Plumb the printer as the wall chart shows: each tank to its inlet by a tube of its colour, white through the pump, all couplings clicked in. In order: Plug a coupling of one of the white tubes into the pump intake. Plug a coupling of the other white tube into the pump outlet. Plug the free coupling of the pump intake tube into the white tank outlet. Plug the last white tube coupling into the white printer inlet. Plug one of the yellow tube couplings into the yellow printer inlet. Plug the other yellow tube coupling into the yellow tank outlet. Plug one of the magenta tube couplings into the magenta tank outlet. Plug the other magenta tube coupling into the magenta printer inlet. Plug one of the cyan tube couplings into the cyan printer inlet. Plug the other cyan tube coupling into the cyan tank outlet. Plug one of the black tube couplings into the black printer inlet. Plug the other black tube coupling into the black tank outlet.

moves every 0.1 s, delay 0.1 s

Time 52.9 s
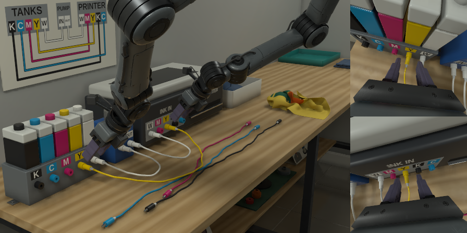C517 R505614628451576542565500576042e613541631 L445614541443576530546500589042e485513457

R526502517500516499500 L520502497500482500500
R525502517500516500500 L519503496500481500500
R526502517500516500500 L519502495500481500500
R527503517500517500500 L521502495500482500500
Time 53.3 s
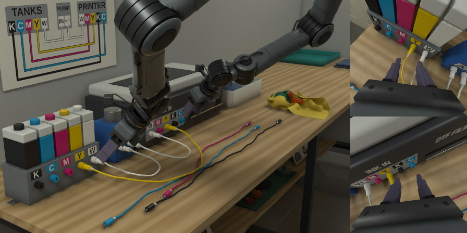C517 R517615636463577552582501558042e617541632 L454615539437577513519500598042e488519459

R526503517500516500500 L520502495500482500500
R526503517501516500500 L519503495499481500500
R526502517501517499500 L521503496499481500500
R526502516500516499500e506502498 L521502495500482500500
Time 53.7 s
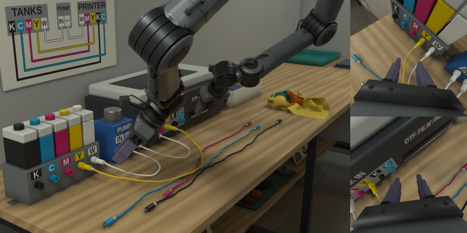C517 R529616643477576560594500535042e620540633 L463616537436577494491500600042e495528462

R526502516500516500500 L520502495500482500500
R527503515500516500500 L521503495500481500500
R527502517500516500500 L521502496500481500500
R527502516500516500500 L521501495500482500500
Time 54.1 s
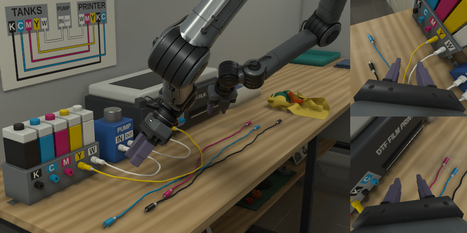C517 R541617651493577564599501511042e623541633 L473617534441577476462500593042e503537465

R526502515500516500500 L522502495500482500500
R526503515500516499500 L522503496499482501500
R526503516501516499500 L522503496499482500500
R527503515501516500503 L522504497500481500500
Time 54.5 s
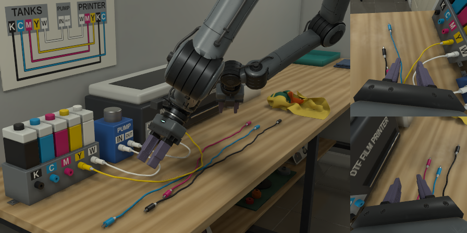C517 R553618657509576564599500486042e626541633 L482618532450577460438500579042e510543470

R527506514500516500500 L523509496500481500500
R526511514500516500500 L523513496500482500500
R523514512500515500500 L521515496500483500500
R520515510500512500503 L518514497500485500500
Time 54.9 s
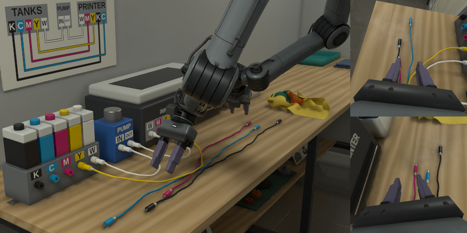C517 R564623663524577560593500462045e629543629 L492623530463577448419500558042e518548475

R515513508500509500500 L515511498500488500500
R510509506500506500500 L510507498500492500500
R504504503500503500500 L504504499
hold
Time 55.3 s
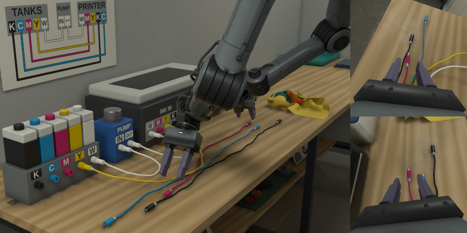C517 R569627666529577557588501453045e629545626 L497627529470577443412500547042e522550477

L500500500500500500500
hold
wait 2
R502505505500501500481 L497505496500499500481
R505510510500503500500 L495510491500497500500
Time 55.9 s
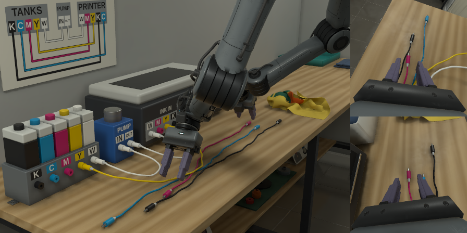C517 R570628667530577557588500453045e629545625 L497628529470577443411500546042e522550478

R507514513500504500500 L493513488500497500500
R506515514500504500500e491507487 L492514489500497500500
R504514510 L494512493
R502511503 L495508498
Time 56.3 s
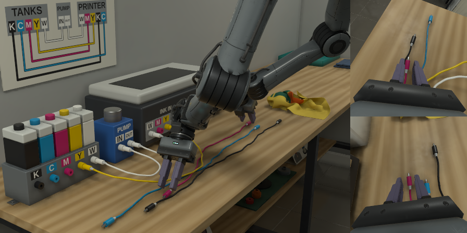C517 R572633672533577555585500448026e627548622 L494633524473577442409500542023e523550477

R501506501 L495504501
R500502501 L494501503
L495502503
L498504501
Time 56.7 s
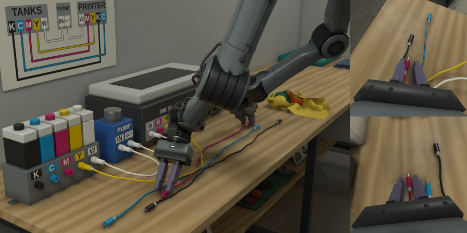C517 R573636673533577555586500448026e625548620 L491635525473577442410500543023e523550479

R500500500 L499503500
hold
hold
R500500500500500500474 L500500500500500500477
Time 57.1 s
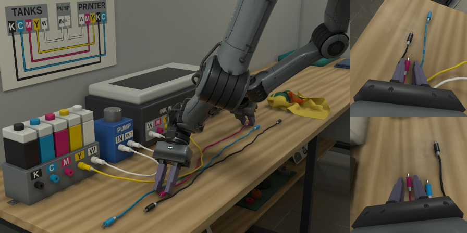C517 R572636673533577555586500448026e625548620 L491636525473577442410500543023e523550480

hold
hold
hold
hold
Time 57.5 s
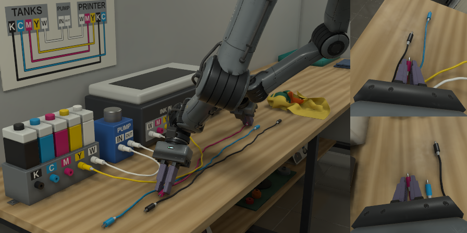C517 R573636673533577555586500448013e625548620 L491636525473577442410500543013e523550480

hold
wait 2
R499492498 L501491502
R498483496 L502480504
R495474494 L500469507500503501500
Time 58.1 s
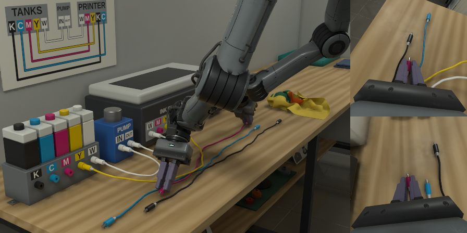C517 R572633672533577555586500448012e626548620 L491633526473577442410500543013e523550479

R491469490500498500500 L496465508500507500500
R483474485500492500500 L488475504500512500500
R477485479500486499500 L482490500499516500500
R474493477500484499500 L480498498499518500500
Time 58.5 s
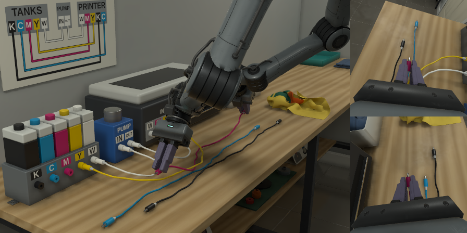C517 R566622667528576558590501456012e629544628 L488621528464577447417500555013e518548474

R474498479500484500500 L479499499500518500500
R474500479499484500500 L480500499500518500500
R473500477499483500500 L479500498500519500500
R473500478500483500500 L479499498501519500500
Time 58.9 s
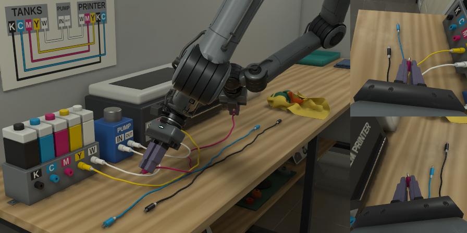C517 R555621657513577563598500480012e626542631 L479621528451576458435500576013e512543468

R473500479500484500500 L480499499501519500500
R473500478500484501500e491501498 L481500499500518500500
R474499478500483501500e492501497 L480500499500518500500
R474499477500483500500 L481500499500518499500
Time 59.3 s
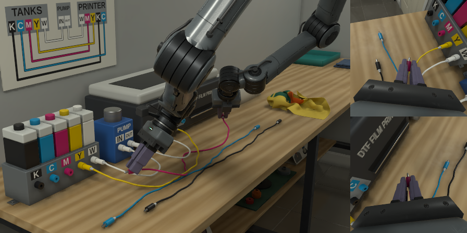C517 R541621646494576564600500509012e620542632 L469621527440576477463500593013e501534461

R473500477500483500500 L481499499500519499500e483480489
R474500478499484500500 L481499500500519500500e482479490
R474500478499484500500 L482500499500519500500
R474499477500483500500 L481500500500518500500
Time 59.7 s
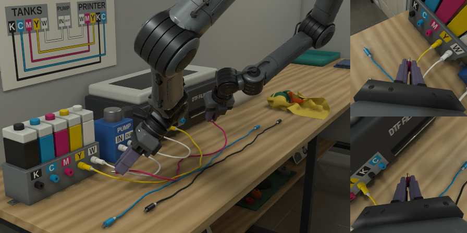C517 R531621637480577561595500531012e617542631 L461621527436576492488500599013e495527458

R474499477500483500500 L481499500501518500500
R474500477500483500500 L482499499501519500500
R474500476500484500500 L483499499500519500500
R474500476499484500500 L483500499500519500500
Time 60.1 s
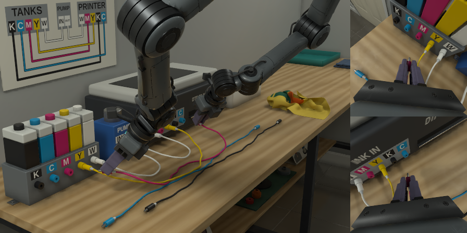C517 R517620625464576553582499557012e611542629 L452620527437576513521500598013e487516454

R474499477499483500500 L483500500500518500500
R475499477500483501500 L482499499500518500500
R474501478500484501500 L483500500500518500500
R472506486499487500500 L479505503500516500500
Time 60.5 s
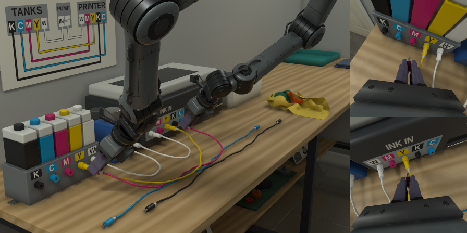C517 R507620616452576544567500574012e608542628 L445620527442576528544500590013e486511452

R472510497499491500500 L476509509500513500500
R478510504500495500500 L479510512500507499500
R487508506 L485509509
R495505504 L493506505500500500500
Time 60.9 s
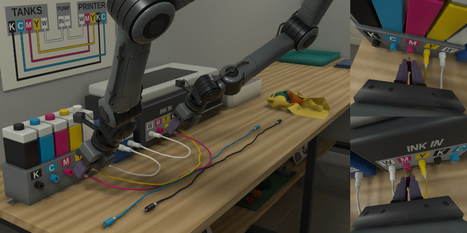C517 R496624615448576537558500581012e601543624 L436624531447577537558500582013e484511455

hold
R500500500 L500500499
hold
hold
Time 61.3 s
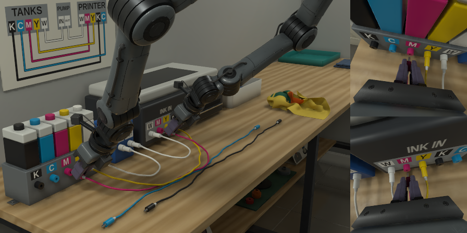C517 R495625616448577537558500581012e600543623 L435625531447576537558500582013e484513457

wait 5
R498500502 L497500503
R495500503 L495500505
R494500504 L494499505
R495500504 L494499504
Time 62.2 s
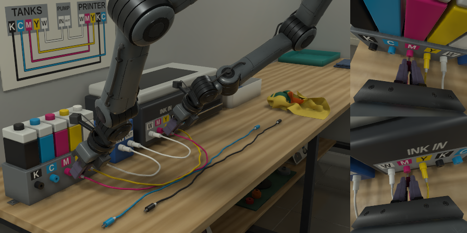C517 R494625617448576537558500581012e599543623 L434625533447576537558500582013e484513458

R495499503 L495500504
R493498505 L493498505
R492497506e497501496 L492497506
R491497507 L490497507
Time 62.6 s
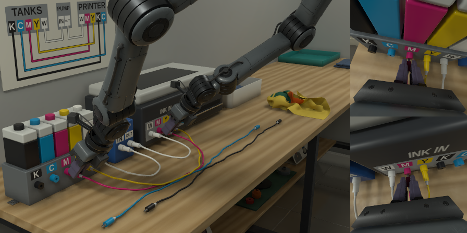C517 R493625618448577537558500582012e598543622 L432625534448577537558500582013e483513460

R490496508 L489496507
R488495509 L488495509
R486495510 L486494510
R485494511 L484494511
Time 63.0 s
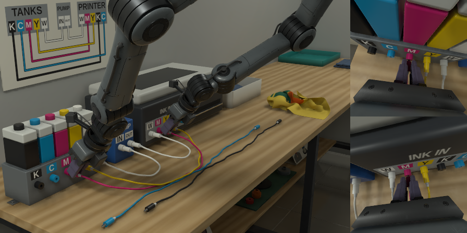C517 R492625618449578537558500582012e597543622 L432625534449578536558500582013e483513461

R485494511 L484494511
R488494508
R492496506 L492496506
R496498503 L496498503
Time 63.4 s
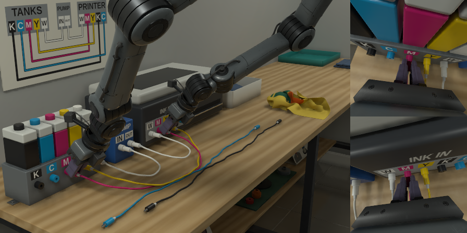C517 R491625619449578537558500582012e597542622 L431625534449578536558500582013e483513462

R500499501 L499499501
R502500499 L502500499
R503500499 L502500499
L502500499
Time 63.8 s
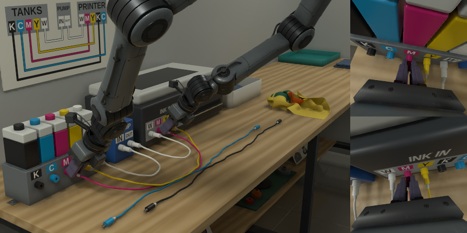C517 R491625619447577537558500581012e598543622 L431625534447577537558500582013e483514461

hold
hold
R502500499 L501500500
R500500500500500500530 L500500500500500500530
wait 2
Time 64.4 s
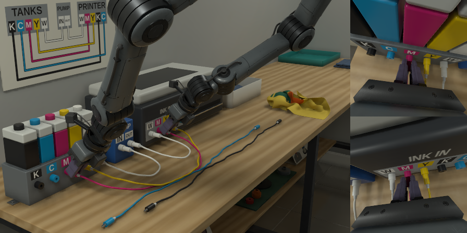C517 R491625619447576537558501582012e598543622 L431625534447577537558500582013e484514461

L500500500
hold
hold
hold
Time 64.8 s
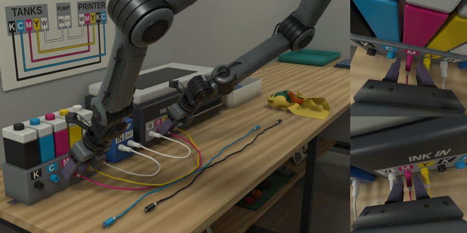C517 R491625619447576537558500582042e598543622 L431625534447577537558500582043e484514461

hold
R501498500 L500498500
R503491499 L503490499
R506483498500501500500 L505482496
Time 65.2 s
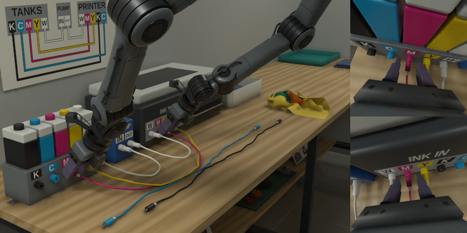C517 R492624619447576537558500581042e598543622 L431624534447577537558500582043e484513461

R514477499500505500500 L509477491500495500500
R523476504500509500500 L512476487500490500500
R530486510500514499500 L513486485500486500500
R532497516500518499500 L511497484500483500500
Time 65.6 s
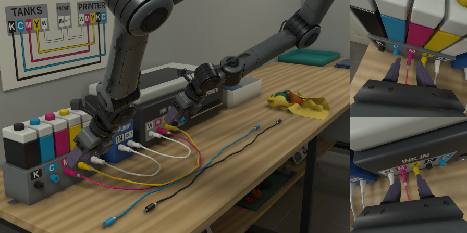C517 R499615619451577542566500575042e604542627 L435614530444576531549500587043e483508453

R532502518500519500500 L511502484500481500500
R533503519501519500500 L511503484500481500500
R534503517501519500500 L511502485500481500500
R533503517500519500500 L511502484500481500500
